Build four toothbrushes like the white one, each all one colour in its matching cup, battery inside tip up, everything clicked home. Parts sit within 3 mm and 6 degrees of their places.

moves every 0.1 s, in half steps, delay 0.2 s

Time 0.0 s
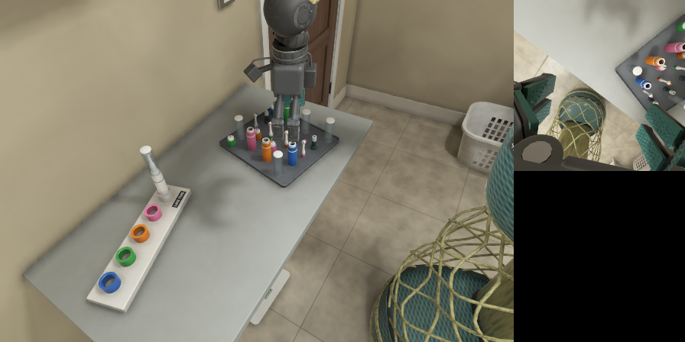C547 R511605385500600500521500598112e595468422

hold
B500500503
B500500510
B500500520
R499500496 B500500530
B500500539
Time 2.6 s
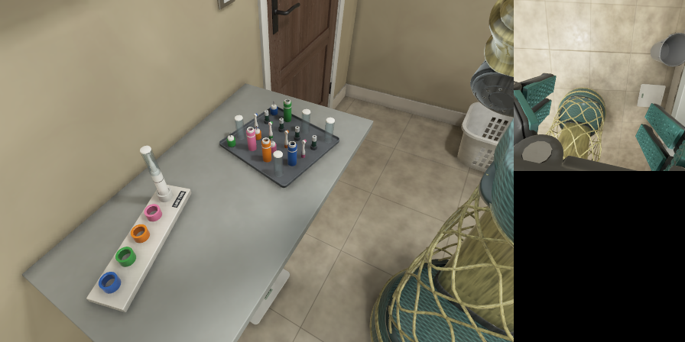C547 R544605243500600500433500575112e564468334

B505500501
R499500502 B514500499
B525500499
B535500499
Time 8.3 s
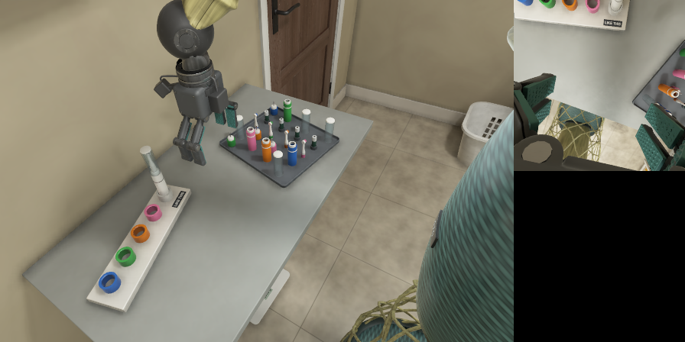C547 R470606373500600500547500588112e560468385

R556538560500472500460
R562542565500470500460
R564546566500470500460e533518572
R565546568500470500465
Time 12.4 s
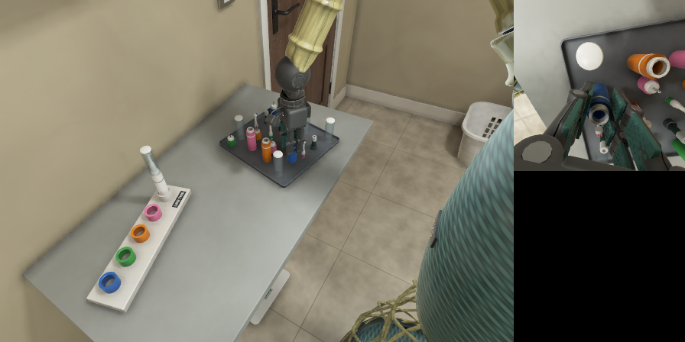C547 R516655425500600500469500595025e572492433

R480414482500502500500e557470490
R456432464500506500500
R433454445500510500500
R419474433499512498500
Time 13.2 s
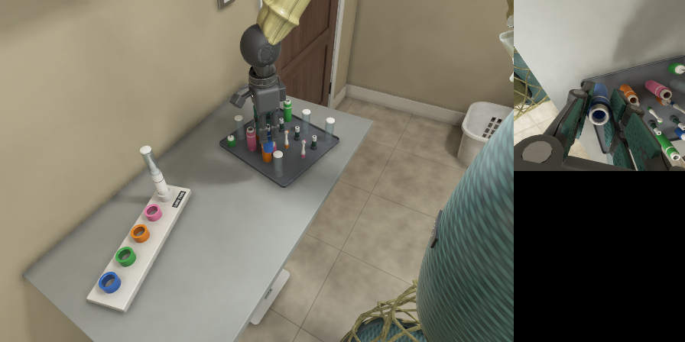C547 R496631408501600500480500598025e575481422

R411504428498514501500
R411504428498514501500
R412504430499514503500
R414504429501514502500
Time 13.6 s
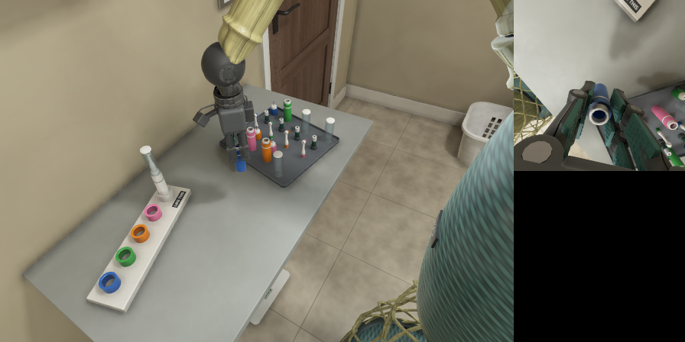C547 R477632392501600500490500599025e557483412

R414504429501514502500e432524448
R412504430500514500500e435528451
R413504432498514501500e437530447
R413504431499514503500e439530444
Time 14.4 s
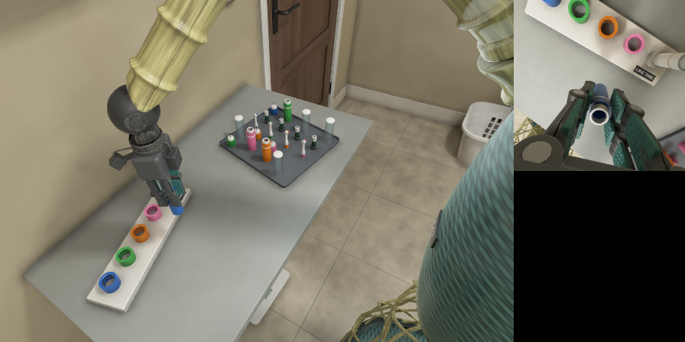C547 R440634361501600500511500599025e527494387

R415504430498512501500
R414504429500512500500
R413506432501514502500
R417514434501514502500e451566459
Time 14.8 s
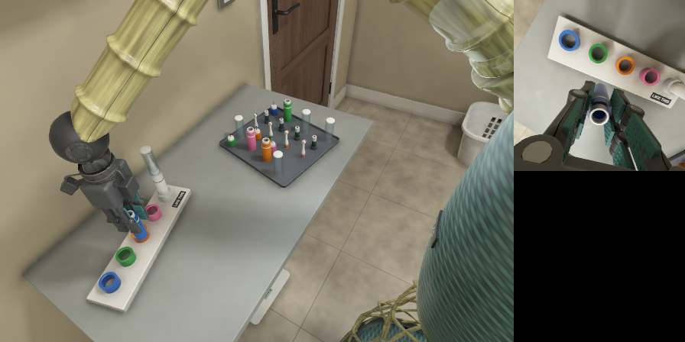C547 R421635346501600500521500598025e515503374

R428520441499512503500e454574486
R451524462499508503500e467562499
R472524482e479544511
R491516494e490524514
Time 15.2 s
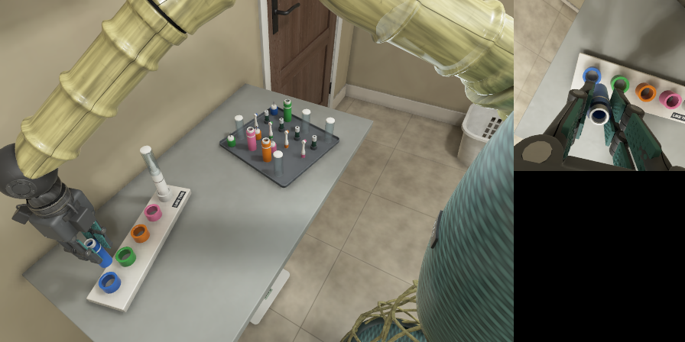C547 R404638332501600500530500595025e504518365

hold
R501500502
hold
hold
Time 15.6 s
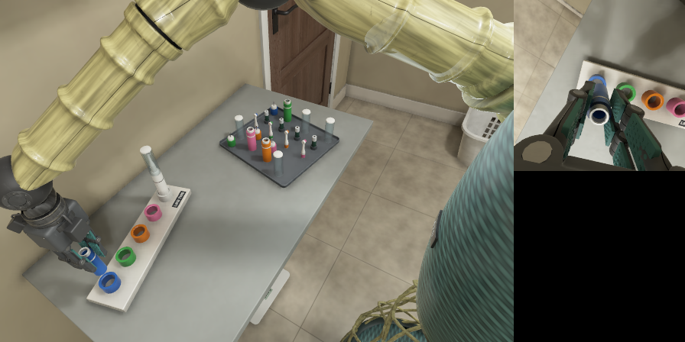C547 R402641331500600500530500595025e501524366

hold
hold
R501498502
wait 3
R501514494
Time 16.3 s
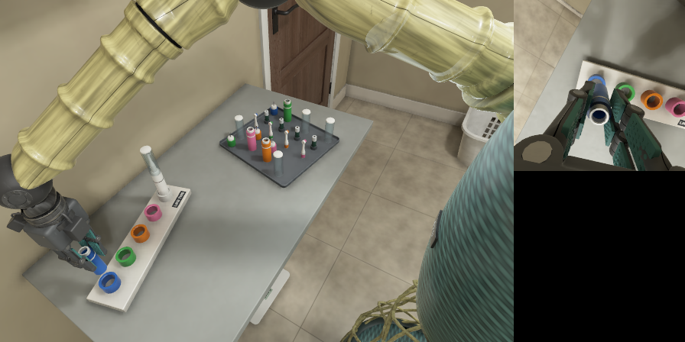C547 R402641331500600500530500595025e502524367

R504530488
R503542489
R501546494e488530507
R501538497e488532519
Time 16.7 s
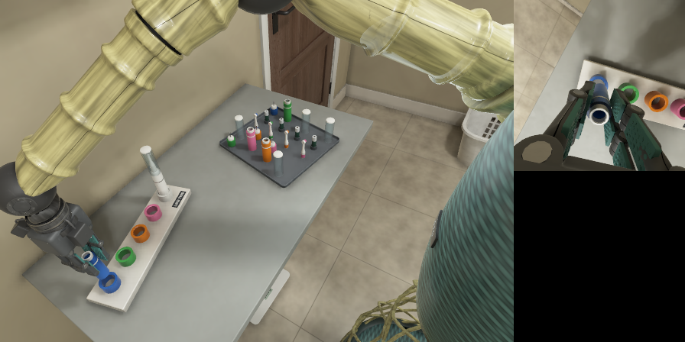C547 R403645329500600500530500595025e501525366

R501528502e493524519
R500526500e495520510
R500530500
R500524500
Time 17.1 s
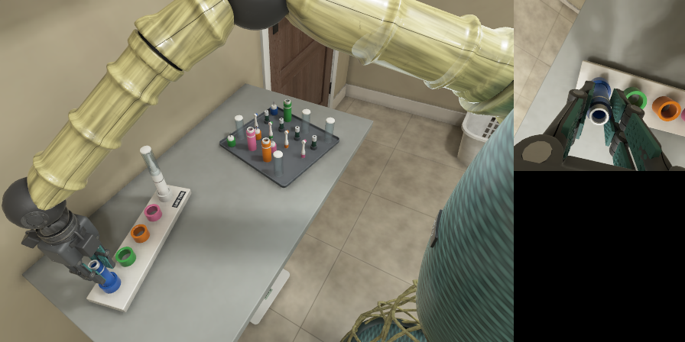C547 R403653329500600500530500595024e498531368

R500516500
R500508500
hold
hold
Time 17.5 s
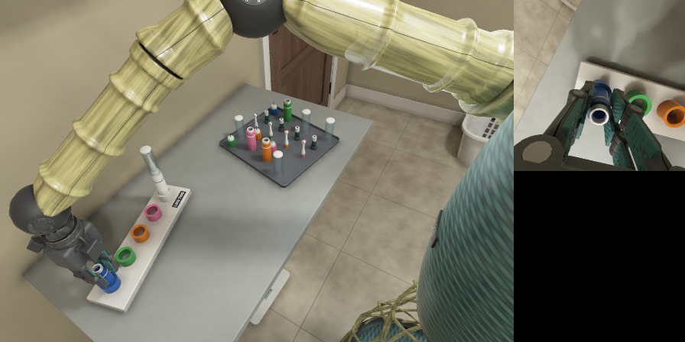C547 R403657329500600500530500595024e497534368

R500508500502502499516
hold
hold
hold
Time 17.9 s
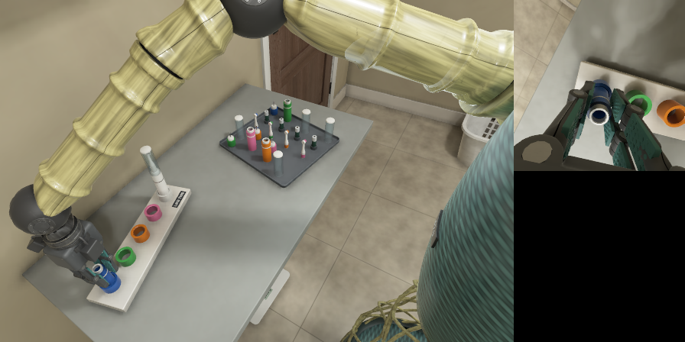C547 R403657329500600500531500595028e497534368

hold
hold
hold
hold
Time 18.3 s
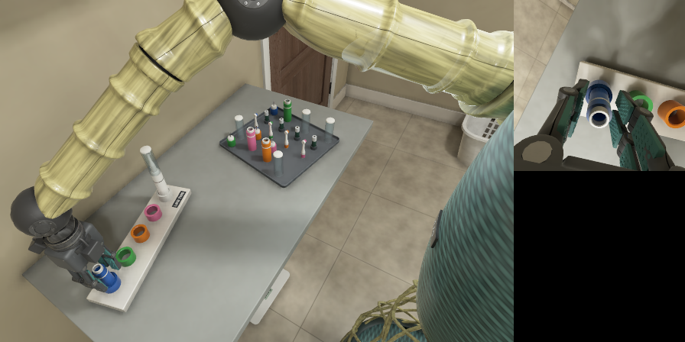C547 R403658329500600500531500595041e497535368

R502484499
R502464499
R500442500
R505432504
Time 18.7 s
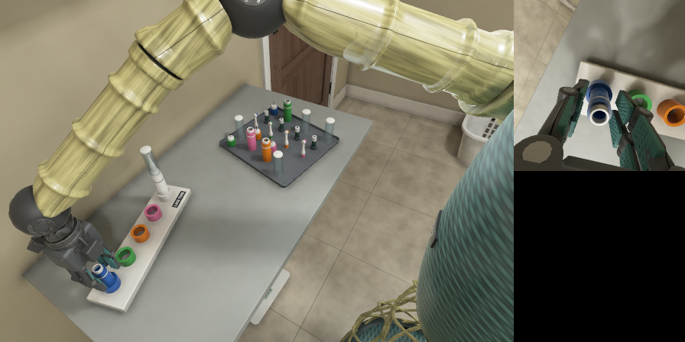C547 R403655329500600500531500595041e497534368

R518436522e527452528
R533454543
R551474567
R562490581
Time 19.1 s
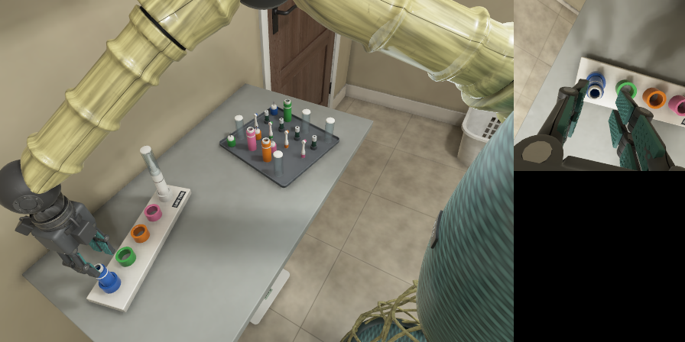C547 R405642332500600501531499595041e501525370

R567498590e545458573
R567500590
R567500590
R569500589
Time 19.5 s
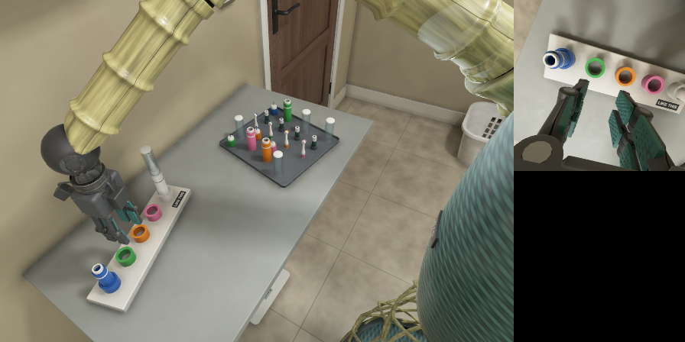C547 R418640350500600500531500595041e510514383

R568500587500498500500e550472570
R569502589e551478572
R568502592
R566500588
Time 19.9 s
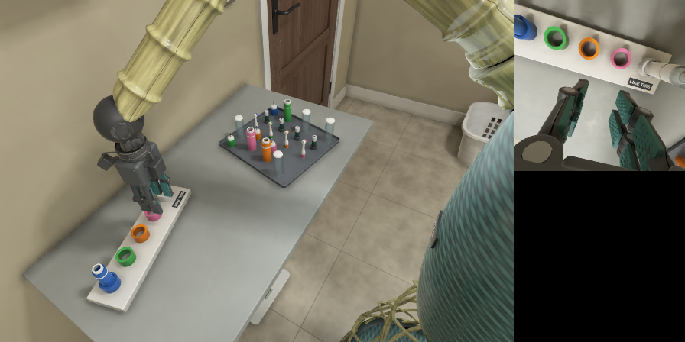C547 R433641369499600500530500595041e521507397

R567500586
R568500587e557486561
R569502589
R567502590
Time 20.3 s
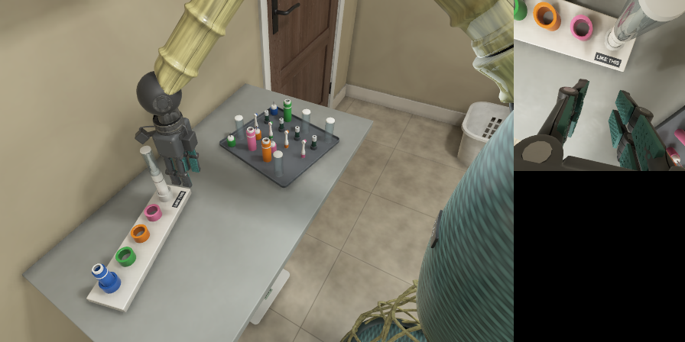C547 R448641389499600500530500595041e533502410

R566500588e562492555
R565500587e564496557
R568502587e566498553
R567502590
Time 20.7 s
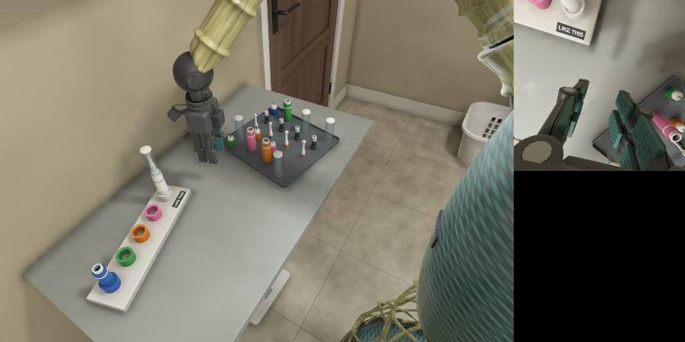C547 R462641408499600500530500595041e547499423

R568502587
R566500588
R568502587e571508550
R566500588
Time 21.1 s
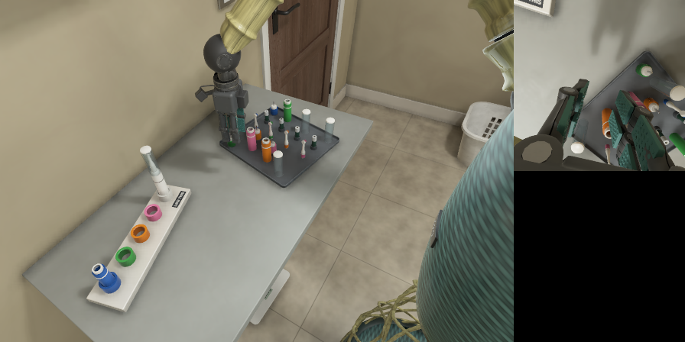C547 R477641428499600500530500595041e561499434

R567502590
R566500588e575512541
R567500586
R568502587
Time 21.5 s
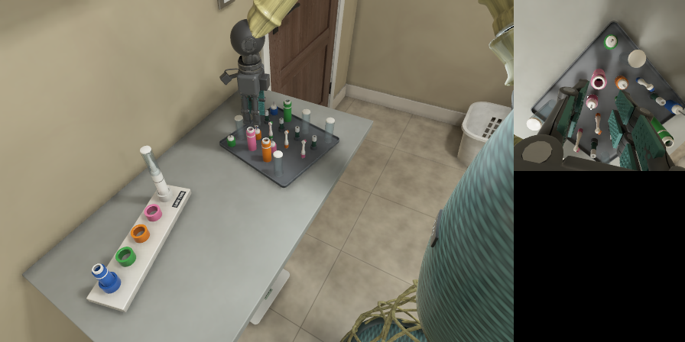C547 R492642447499600500530500595041e578500444

R566502588499500498500e572518533
R565504587e572524533
R562508582e565524528
R556516571e552524524
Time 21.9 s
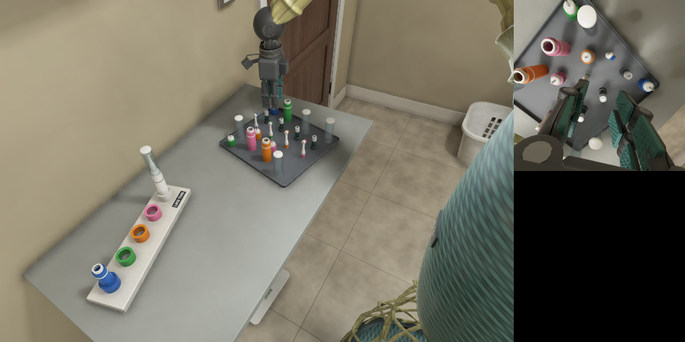C547 R508642469500600499530501595041e599506455

R536520551e529520517
R520522528e509514511
R506514510e498506504
Re496500500
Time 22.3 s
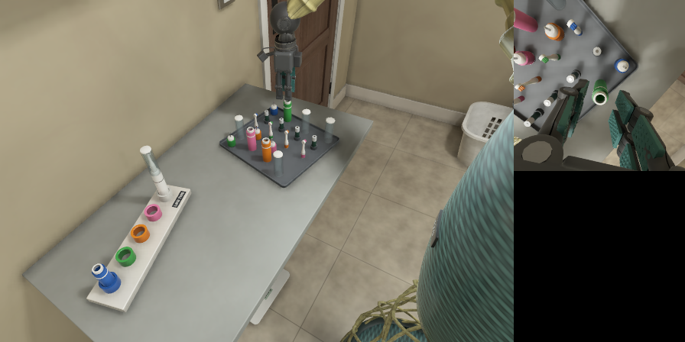C547 R516646480500600499530501595041e606510458

hold
hold
hold
hold
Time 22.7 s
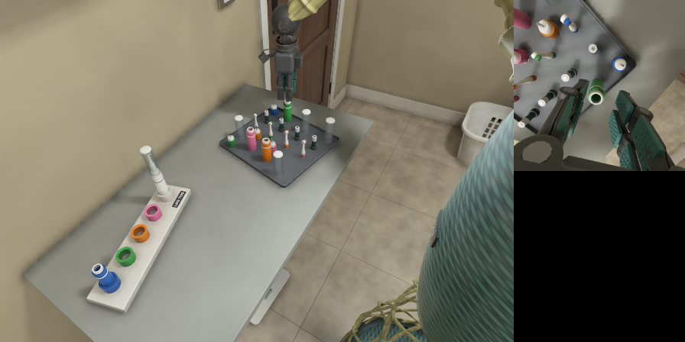C547 R517647481500600500530500595041e606511459

R500500496
hold
hold
R499498498
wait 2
R501508494
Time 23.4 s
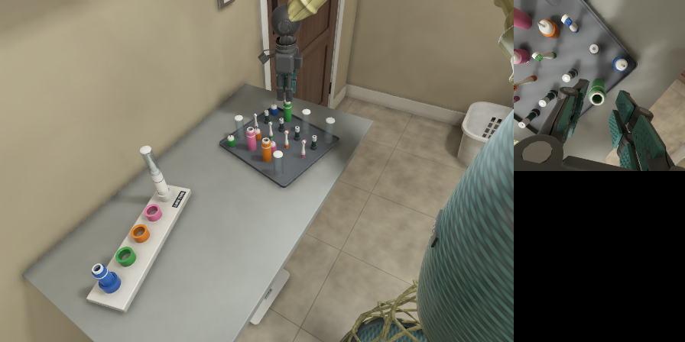C547 R517647480500600500530500595041e606510459

R505520492
R503540493
R501552497e479524511
R500548500e480524510
R500532500e485516507
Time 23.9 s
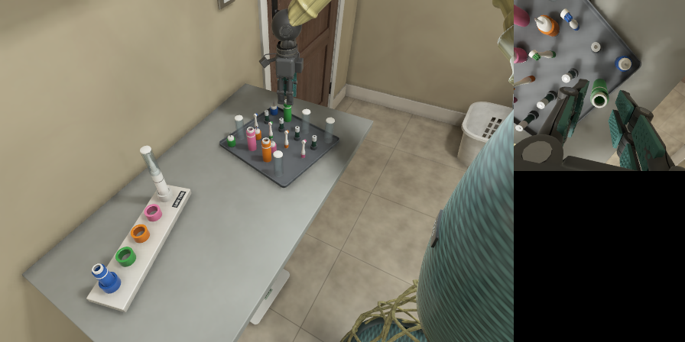C547 R517651479500600500530500595041e603512460

R499516498e490508504
R501508497e497504502
Re501502502
hold
